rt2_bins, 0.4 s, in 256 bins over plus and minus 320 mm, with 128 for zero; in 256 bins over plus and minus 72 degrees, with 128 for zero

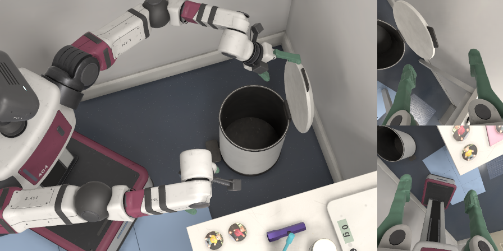R 490 95 897, 2 1 -100, 0 -100 -1, 100. L 497 549 728, 59 33 -73, 57 48 67, 100. Camera 689 -176 2313, -20 26 -94, 87 48 -5

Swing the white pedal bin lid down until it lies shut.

0 128 128 119 128 128 128 0 128 128 119 128 128 128 0
